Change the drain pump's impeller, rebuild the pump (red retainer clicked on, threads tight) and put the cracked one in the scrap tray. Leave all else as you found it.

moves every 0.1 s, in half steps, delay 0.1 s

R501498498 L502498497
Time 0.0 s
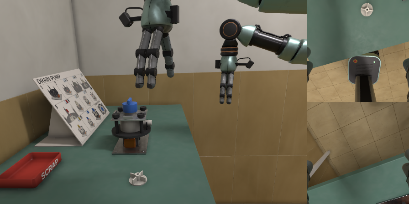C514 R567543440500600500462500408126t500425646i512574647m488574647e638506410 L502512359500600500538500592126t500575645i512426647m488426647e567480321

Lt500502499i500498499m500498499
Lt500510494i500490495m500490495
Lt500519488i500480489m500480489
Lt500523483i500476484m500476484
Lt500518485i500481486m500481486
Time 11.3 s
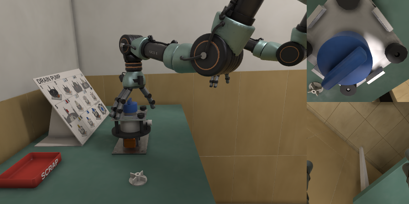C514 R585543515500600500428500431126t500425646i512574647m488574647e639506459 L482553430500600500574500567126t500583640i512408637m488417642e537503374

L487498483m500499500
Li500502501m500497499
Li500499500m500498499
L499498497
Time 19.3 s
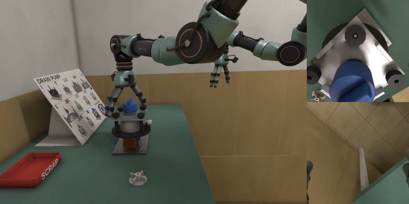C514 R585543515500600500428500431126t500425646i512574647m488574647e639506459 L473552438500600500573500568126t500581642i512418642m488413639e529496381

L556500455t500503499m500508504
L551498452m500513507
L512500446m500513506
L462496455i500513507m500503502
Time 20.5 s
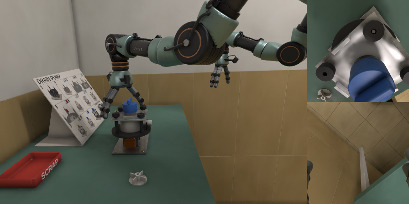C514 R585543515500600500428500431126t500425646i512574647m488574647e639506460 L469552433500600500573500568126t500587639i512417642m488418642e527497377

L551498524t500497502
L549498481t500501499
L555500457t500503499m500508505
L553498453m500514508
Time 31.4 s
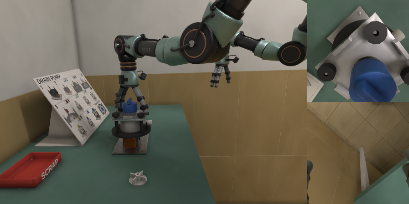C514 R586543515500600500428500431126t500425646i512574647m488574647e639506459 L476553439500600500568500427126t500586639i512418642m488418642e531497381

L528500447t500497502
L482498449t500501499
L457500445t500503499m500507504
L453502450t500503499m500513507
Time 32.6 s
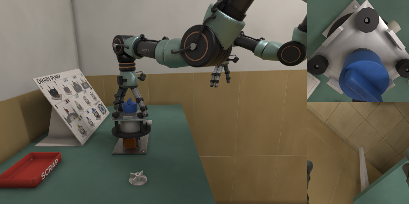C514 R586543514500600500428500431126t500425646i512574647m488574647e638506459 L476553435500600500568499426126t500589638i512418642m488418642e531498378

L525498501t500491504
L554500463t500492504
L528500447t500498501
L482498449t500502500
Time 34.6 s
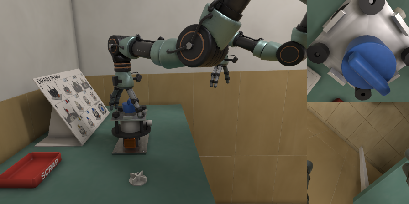C514 R585543515500600500428500431126t500425646i512574647m488574647e638506459 L472553432500600499567500426126t500587638i512417641m488418642e529498376

L509494539
L499496532t500492505
L526498500t500490506
L554500463t500490505
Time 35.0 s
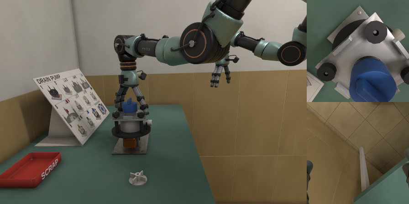C514 R586543515500600500428500431126t500425646i512574647m488574647e639506459 L476552439500600500568500427126t500587639i512417641m488418642e531497381

L531502446t500496501
L484498450t500501499
L457498445t500503498m500507504
L453502450t500503499m500513508
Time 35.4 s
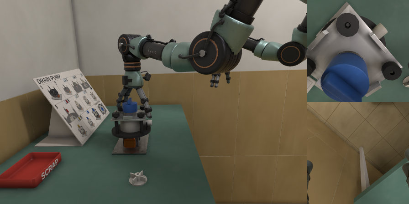C514 R586543515500600500428500431126t500425646i512574647m488574647e639506459 L479552430499600501567501426126t500581641i512417641m488407636e535502374

L446502488m500514508
L454500533i500512507m500506503
L493496538m500500499
L531496522i500502501
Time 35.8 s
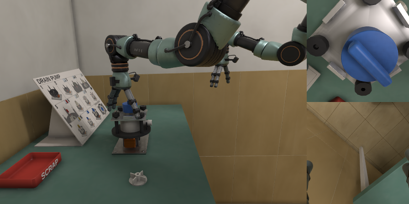C514 R585543514500600500428500431126t500425646i512574647m488574647e639506459 L469553431500600500568500427126t500583641i512417641m488421643e527498375

L540498520m500497499
L531496533
L509494539t500495503m500499500
L499496532t500493504i500499500
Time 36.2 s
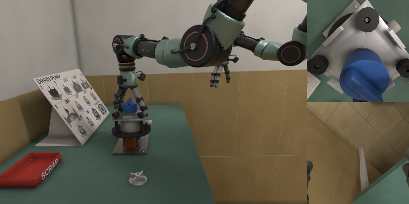C514 R586543514500600500428500431126t500425646i512574647m488574647e638506459 L475553435500600500568500426126t500589637i512418642m488417642e531498378

L526498500t500491505
L554500463t500491505
L528500447t500497501
L482498449t500501499
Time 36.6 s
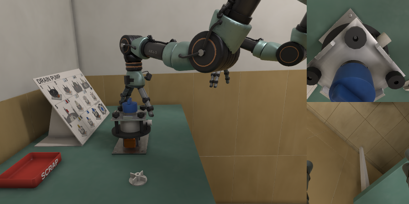C514 R585543515500600500428500431126t500425646i512574647m488574647e638506460 L482553434500600500568500427126t500581642i512417642m488414640e536501377

L457500445m500507504
L452502449t500502499m500513507
L446502488i500505502m500514507
L452500532t500501500i500512506m500506503
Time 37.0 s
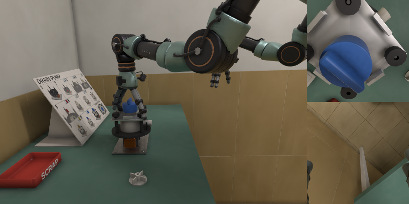C514 R586543515500600500428500431126t500425646i512574647m488574647e639506459 L473553427499600500567501426126t500583641i512409637m488417641e532502371

L490496539m500499500
L530496521i500502501
L540498520i500499500m500498499
L531496533i500499500
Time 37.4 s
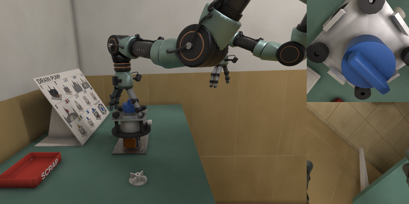C514 R585543515500600500428500431126t500425646i512574647m488574647e638506459 L472553432500600499567499426126t500587639i512419642m488418642e529498376

L509494539t500495503
L497496531t500492504
L526498500t500491505
L554500463t500491505
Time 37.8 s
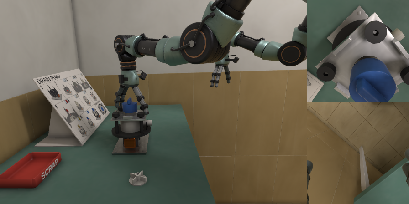C514 R586543515500600500428500431126t500425646i512574647m488574647e639506459 L476552439500600500568500427126t500586639i512418642m488418642e531497381

L528500447t500497501
L482498449t500501499
L455500444t500503499m500507504
L454502448t500503499m500513507
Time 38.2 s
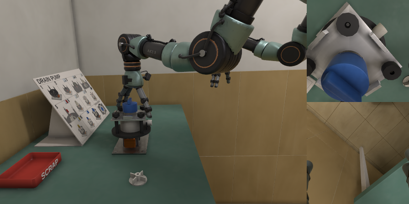C514 R586543515500600500428500431126t500425646i512574647m488574647e639506459 L479552430499600501567501426126t500581641i512417641m488407636e535502374

L454502467m500514508
L465500495i500512507m500506503
L481498507i500511505m500500501
Li500504502m500497499
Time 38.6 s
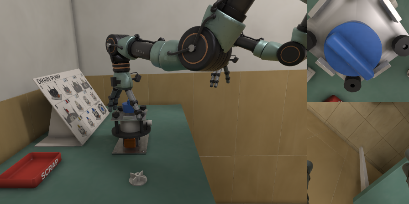C514 R585543514500600500428500431126t500425646i512574647m488574647e639506459 L470553426500600500568500427126t500584641i512417641m488420643e529500371

Li500499500
Lm500499499
hold
L501498498
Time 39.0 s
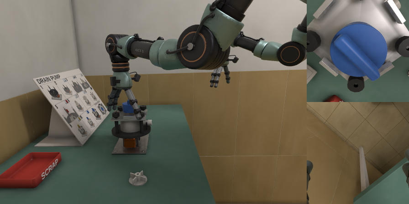C514 R585543515500600500428500431126t500425646i512574647m488574647e639506459 L470553427500600500568500427126t500584641i512417642m488418642e528499372

L496498510
L488498530
L499498532
L527498517
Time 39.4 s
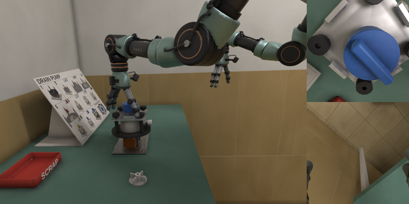C514 R585543515500600500428500431126t500425646i512574647m488574647e639506459 L469553431500600500568500427126t500584641i512417642m488418642e527497375

L540498511
L540498527
L522496537t500496502
L501494540t500493504
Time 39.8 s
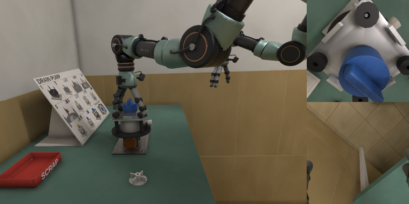C514 R585543514500600500428500431126t500425646i512574647m488574647e638506459 L475553434500600500567500426126t500590637i512417642m488418642e531498378

L510496518t500491505
L544500478t500489506
L547502451
L504498448t500500499
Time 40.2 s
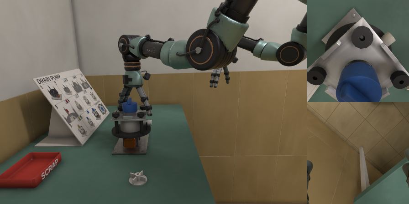C514 R585543516500600500428500431126t500425646i512574647m488574647e639506460 L481553435500600500568500427126t500581642i512417642m488417642e535500379

L466498448t500503499
L453500443m500511506
L452502468t500502499i500501500m500514507
L447502514i500510505
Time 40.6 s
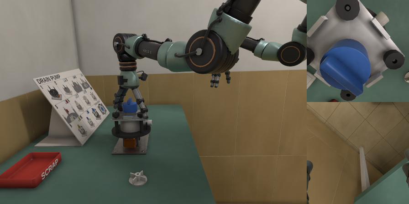C514 R586543515500600500428500431126t500425646i512574647m488574647e639506459 L475552427499600500567501426126t500583641i512407636m488415640e533502371

L472500541i500511506m500501501
L514496530i500504502
L539498517i500501500m500497499
L538496526i500499499
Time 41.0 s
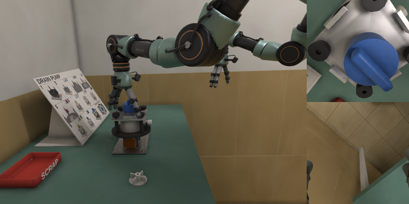C514 R585543515500600500428500431126t500425646i512574647m488574647e638506459 L471553431500600499568499426126t500585639i512419642m488418642e528498376

L520494536
L499494539t500494504
L510496518t500492505
L544498478t500491506
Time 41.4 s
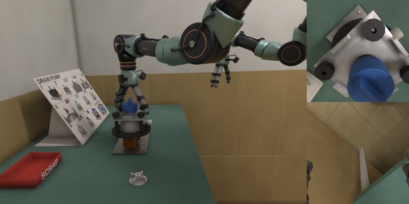C514 R586543515500600500428500431126t500425646i512574647m488574647e639506459 L476552439500600500568500427126t500588638i512418642m488417642e531497381

L547502451t500494503
L503498450t500500499
L466498448t500502498m500505502
L450498441m500511506
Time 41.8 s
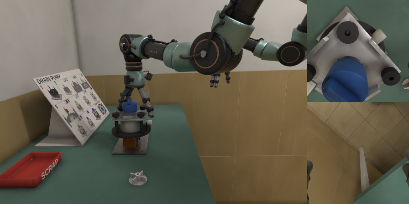C514 R586543515500600500428500431126t500425646i512574647m488574647e639506459 L480552432500600501567501426126t500581642i512418642m488407636e536502375

L452502468m500514508
L447500514i500510506m500511506
L472498541i500511506m500502501
L514496530i500504502m500498499
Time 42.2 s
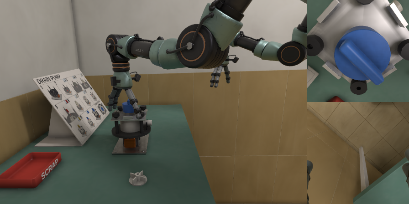C514 R585543514500600500428500431126t500425646i512574647m488574647e639506459 L469552430500600500568500427126t500583640i512416641m488421643e528499374

L539498517i500501500
L536496525i500499500
L520496536
L497496538t500494504i500499500
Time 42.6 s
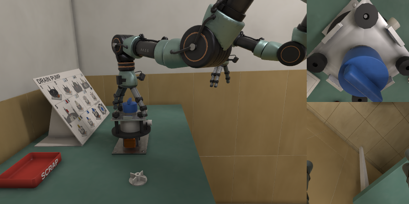C514 R585543514500600500428500431126t500425646i512574647m488574647e638506459 L475553434500600500567499426126t500588637i512418642m488418642e531499378

L510496518t500492505
L545498481t500491506
L547502451t500494504
L504498448t500499500
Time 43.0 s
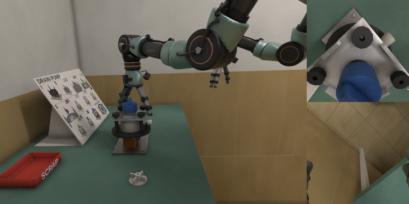C514 R585543516500600500428500431126t500425646i512574647m488574647e639506460 L481553435500600500568500427126t500582642i512418642m488417642e535500379

L464498447t500502499
L450500441t500503498m500511506
L455502458m500514508
L459500482i500510505m500511505
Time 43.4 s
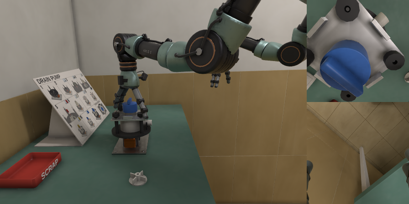C514 R586543516500600500428500431126t500425646i512574647m488574647e639506459 L475552427499600500566501425126t500583641i512407636m488415640e533502371

L474498505i500513507m500502501
Lm500498499
Li500501501
L503498502i500498499
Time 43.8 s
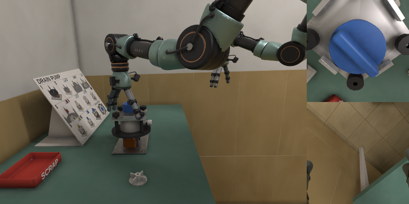C514 R585543515500600500428500431126t500425646i512574647m488574647e638506459 L470552427500600500568500427126t500584641i512420643m488419642e528499372

Li500498499
hold
L497498501
L491496518
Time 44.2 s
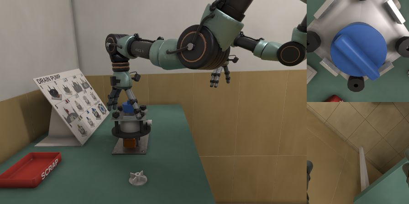C514 R585543515500600500428500431126t500425646i512574647m488574647e639506459 L470552427500600500568500427126t500584641i512418642m488418642e528499372

L491496534
L512498526
L538500511
L542498519
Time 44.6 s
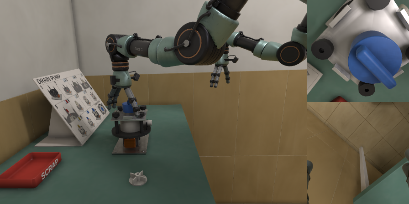C514 R585543515500600500428500431126t500425646i512574647m488574647e639506459 L470552432500600499568500426126t500585640i512418642m488418642e527497377

L531496533
L511496540t500494503
L499496532
L526498500t500490505
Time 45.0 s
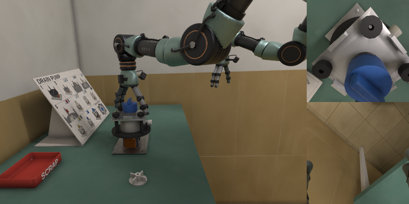C514 R586543515500600500428500431126t500425646i512574647m488574647e639506459 L476552438500600500568500427126t500589637i512418642m488418642e531497380

L555500461t500491505
L529500445t500497502
L481498451t500502500
L457500445t500503499m500507504
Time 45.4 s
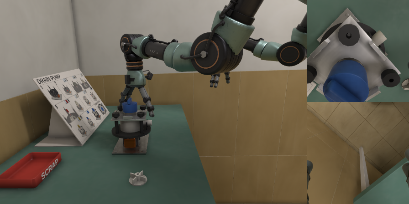C514 R586543515500600500428500431126t500425646i512574647m488574647e639506459 L481552433500600501567501426126t500581642i512418642m488409637e537502375

L455502451t500502499m500513507
L446502488m500513507
L456502534i500511506m500505502
L491498537m500499500
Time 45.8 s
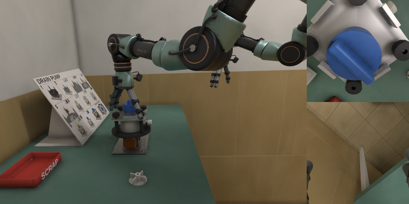C514 R585543515500600500428500431126t500425646i512574647m488574647e639506460 L471552429500600500568500426126t500583641i512415640m488420643e529500372

L532496520i500502501
L543498517m500498499
L533496530i500499500
L516496536
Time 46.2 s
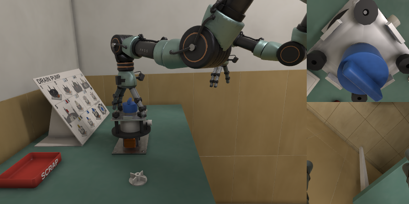C514 R585543514500600500428500431126t500425646i512574647m488574647e638506459 L475553433500600500567500426126t500588638i512418642m488418642e531499377

L504498531t500495503
L524498503t500495502
L543498472t500498501
L517498454t500501500
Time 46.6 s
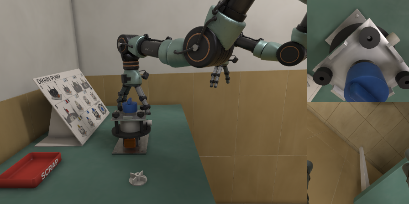C514 R585543516500600500428500431126t500425646i512574647m488574647e639506460 L479552438500600500568500427126t500582641i512417642m488418642e533498381

L474496451t500502499
L452500449
L452502456m500508505
L456500492i500506503m500505503
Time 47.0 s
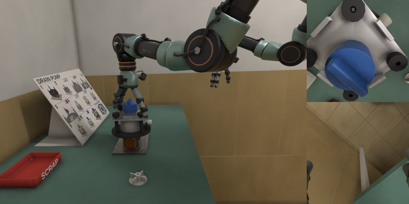C514 R586543515500600500428500431126t500425646i512574647m488574647e639506459 L474552428500600500568500426126t500584641i512411638m488416640e532501373

L470498533i500507503m500501501
L503496537i500502501
L536498518
L542498516
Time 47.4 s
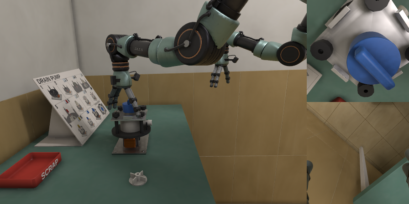C514 R585543515500600500428500431126t500425646i512574647m488574647e639506459 L471552432500600499568499427126t500586639i512418642m488418642e527497377

L528498527t500496503
L511496532t500495503
L505498529
L525498501t500495503
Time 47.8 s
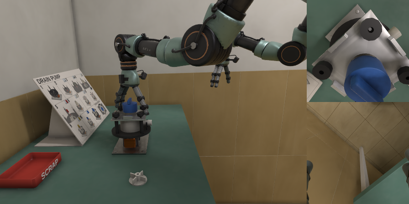C514 R586543515500600500428500431126t500425646i512574647m488574647e639506459 L476552438500600500568500427126t500585640i512418642m488418642e531498380

L544498471t500498501
L517498457t500501500
L475496454t500502499
L452500449
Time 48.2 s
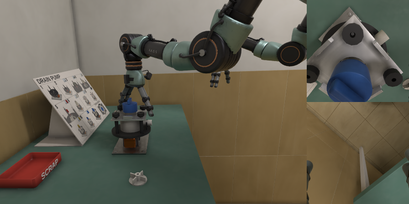C514 R586543515500600500428500431126t500425646i512574647m488574647e639506459 L480552433500600501568501426126t500583642i512418642m488412639e536502376

L452502449m500508504
L461500469
L475496494i500507503m500501500
L489488503i500503501
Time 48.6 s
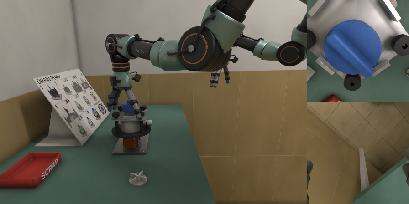C514 R585543515500600500428500431126t500425646i512574647m488574647e639506459 L470552426500600500568500427126t500584641i512416641m488418642e529500371

L498482503i500501500
L502474501i500499500
L501472498
L499482497
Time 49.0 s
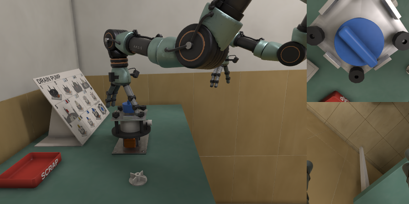C514 R585543515500600500428500431126t500425646i512574647m488574647e639506459 L469548427500600500568500427126t500584641i512418642m488418642e527499372

hold
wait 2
L499498497t500494503i500505503m500503502
L499498494t500486505i500513505m500511505
L497498493i500513504m500511505
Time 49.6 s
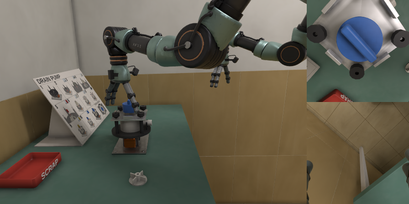C514 R585543515500600500428500431126t500425646i512574647m488574647e639506459 L469547426500600500568500427126t500583641i512418642m488418642e527499372

L497498493i500511502m500510503
L497496493i500511500m500511501
L497496493i500513500m500513500
L497498493t500497499i500512500m500512500
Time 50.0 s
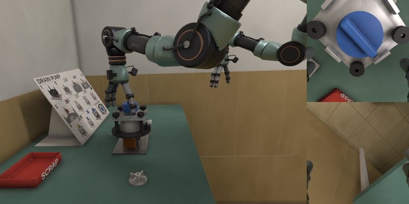C514 R585543515500600500428500431126t500425646i512574647m488574647e639506459 L468547425500600500568500427120t500570646i512434646m488431647e526498371

L497498493t500491499i500513500m500512500
L497496493t500490499i500513500m500512500
L497496493t500490500i500513500m500512500
L497498493t500491500i500513500m500512500
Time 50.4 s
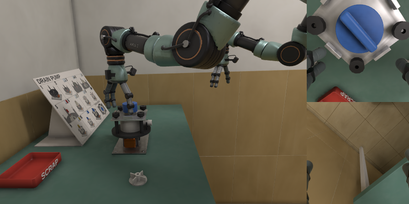C514 R585543515500600500428500431126t500425646i512574647m488574647e639506459 L467547424500600500568500427097t500562645i512450646m488447647e525498370

L497498493t500491500i500512500m500512500
L497498493t500491500i500512500m500512500
L496496495t500490500i500512500m500512500
L496496495t500489500i500512500m500512500
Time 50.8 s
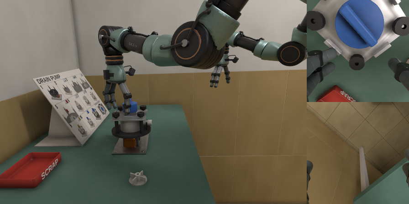C514 R585543515500600500428500431126t500425646i512574647m488574647e639506459 L466547423500600500568500427072t500551645i512464646m488461646e524498369

L497498493t500489500i500511500m500512500
L499498494t500489500i500505500m500511500
L499498494t500488500i500504500m500505500
L497496493t500488500m500504500
